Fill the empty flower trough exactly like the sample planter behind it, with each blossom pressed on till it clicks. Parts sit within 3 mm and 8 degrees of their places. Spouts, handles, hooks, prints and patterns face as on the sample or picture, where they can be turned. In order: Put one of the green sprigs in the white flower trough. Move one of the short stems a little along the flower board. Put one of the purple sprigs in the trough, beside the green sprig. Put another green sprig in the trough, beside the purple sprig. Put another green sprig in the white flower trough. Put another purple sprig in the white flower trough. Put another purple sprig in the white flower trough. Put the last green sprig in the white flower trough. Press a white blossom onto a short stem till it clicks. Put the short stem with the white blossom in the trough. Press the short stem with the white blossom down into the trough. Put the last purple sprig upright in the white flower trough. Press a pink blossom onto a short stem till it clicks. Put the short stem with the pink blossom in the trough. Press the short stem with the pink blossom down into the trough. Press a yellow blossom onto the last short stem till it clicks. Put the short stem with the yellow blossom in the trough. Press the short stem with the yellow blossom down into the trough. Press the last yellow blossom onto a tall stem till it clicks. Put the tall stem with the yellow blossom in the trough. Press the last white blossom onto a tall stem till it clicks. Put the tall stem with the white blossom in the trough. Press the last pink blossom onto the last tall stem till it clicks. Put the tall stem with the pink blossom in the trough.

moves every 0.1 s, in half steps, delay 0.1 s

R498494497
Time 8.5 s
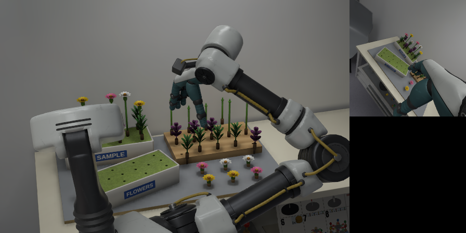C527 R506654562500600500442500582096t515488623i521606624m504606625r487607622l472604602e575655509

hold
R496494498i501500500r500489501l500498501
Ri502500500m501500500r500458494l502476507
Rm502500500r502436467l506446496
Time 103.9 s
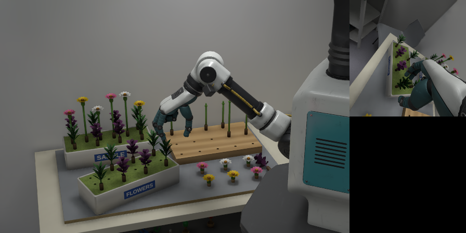C527 R496698618500600500401500489050t515514624i524580625m506579625r490540566l479539560e580690590

R511476502502514499500t501505500
R526484508503520500500t500501500i500499500m500499500
R541500515503524500500t500507500i500496500m500496500r500501499l500501499
R550514518503530500500t500499500i500499500m500499500r500501500
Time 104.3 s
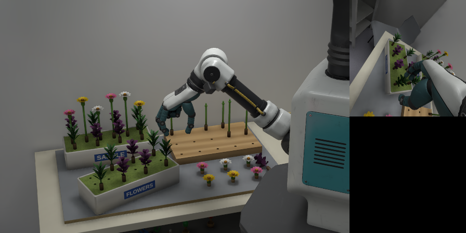C527 R500696619500600501400500500046t515517624i524578625m506578625r490540566l479539560e583689591

R551518519504536499500
R550522518504538499500r500500501l501500501
R547522517504540499500m500501500
R545522517504540499500
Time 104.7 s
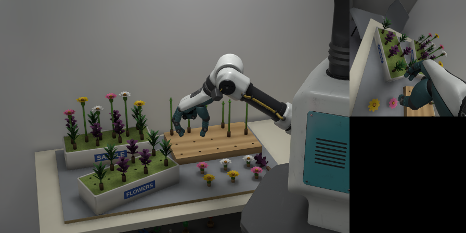C527 R510701624501600503403500524045t515517624i524577625m506577625r490541566l479539560e598688593

R542520516504540499500
R542520516504538499500
R542520516504538499500
R541518515506538498500
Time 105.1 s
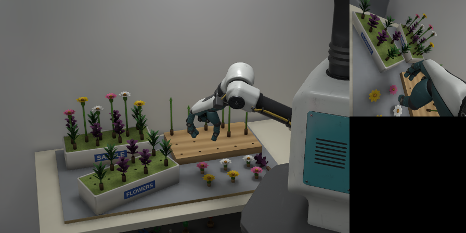C527 R519705628502600506414499551045t515517624i524577625m506577625r490541566l479539560e609688591

R539518513506540498500
R539520513504540499500
R541520515504540499500
R540520518504538499500
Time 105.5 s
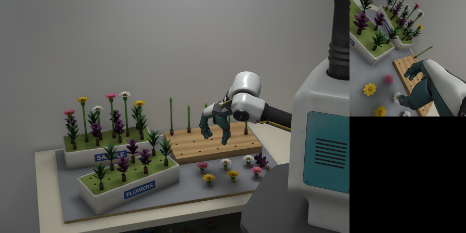C527 R528710631504600508431498572045t515517624i524577625m506577625r490541566l479539560e614689587

R540520518504540499500
R542520516504540499500
R542520516503538498500
R543522518503538498500
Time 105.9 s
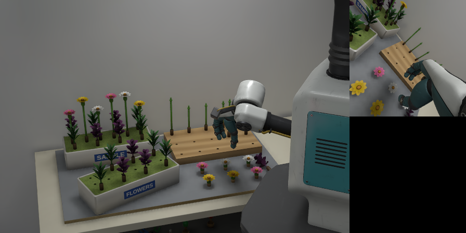C527 R537714635507599509454495589045t515517624i524577625m506577625r490541566l479539560e617690584

R543522518504538499500
R546526519504540499500
R549528519506538498500
R545530517504534499500
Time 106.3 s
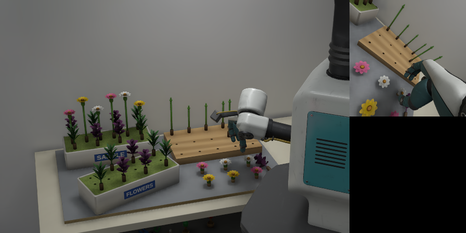C527 R546720639510599509480494598045t515517624i524577625m506577625r490541566l479539560e620691582

R535530514504528499500
R521530509502522499500
R508526504502516499500
R500514500
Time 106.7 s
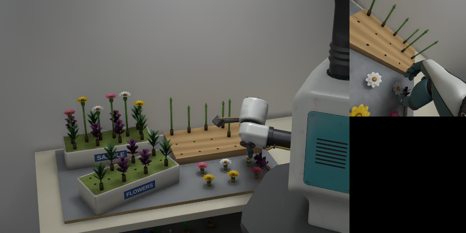C527 R553726642512599509499492600045t515517624i524577625m506577625r490541566l479539560e621691579

hold
hold
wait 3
R496498498
hold
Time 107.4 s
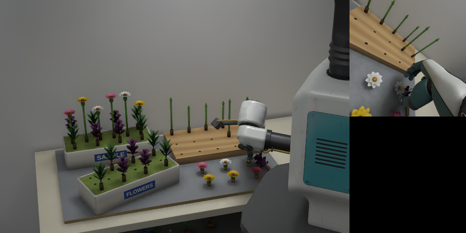C527 R553728642512599509501491600045t515517624i524577625m506577625r490541566l479539560e619693578

hold
hold
R498518497t500511500i500489500m500489500
R498538497t500501500i500499500m500499500r500500499l500500499
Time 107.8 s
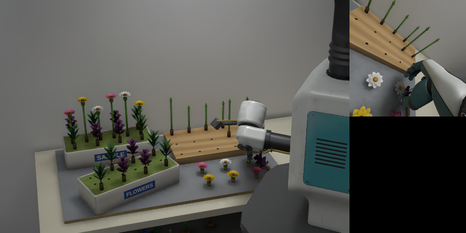C527 R553728642512599509501491600045t515517624i524577625m506577625r490541566l479539560e619693577

R498544497t500503500i500497500m500496500r500499500
R498534497t500503500i500495500m500495500
R499520498t500502500i500497500m500497500
Rt500501500r500501499
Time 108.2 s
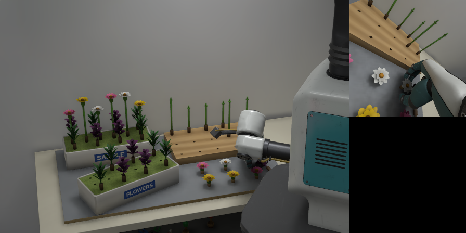C527 R552736642512599509501491600035t515521624i524572626m506571626r490540566l479539559e617696573

Rt500504500i500497500m500497500r500501500
Rl500500501
hold
Rt500501500l500499500
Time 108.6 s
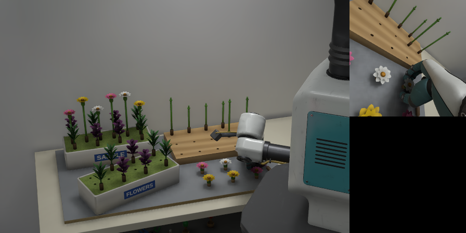C527 R553737642512599509501491600027t515525624i524567626m506567626r490540566l479539559e617696572

R499494498
R499488498t500501500
R499480498
R499474498l500501500
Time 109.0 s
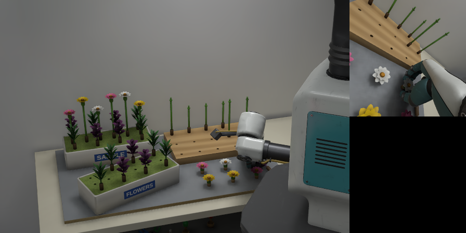C527 R553736642512599509501491600024t515526624i524566626m506566626r490541566l479538559e617696573

R492466503500496500500
R481456514500490500500
R464446529500486500500
R446448542499480498500
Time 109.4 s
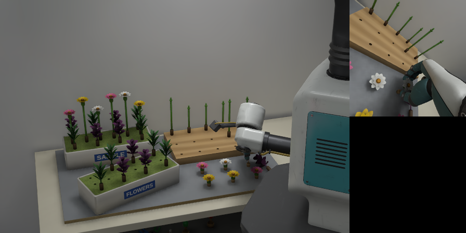C527 R550729644512599510496491600024t515527624i524566626m506566626r490541566l478539559e617694577

R431448555500474500500
R427448563500470500500
R432446570500468500500
R438446575500466500500
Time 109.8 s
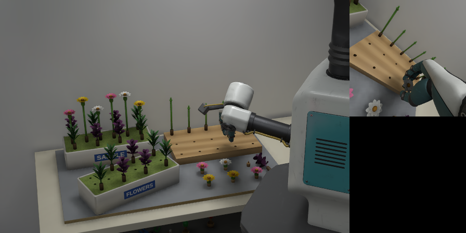C527 R537718656510599511478492597024t515527624i524566626m506566626r490541566l478539559e607692586

R447448581501464502500
R457448586501466502500
R465450588501468502500
R471452586501472502500
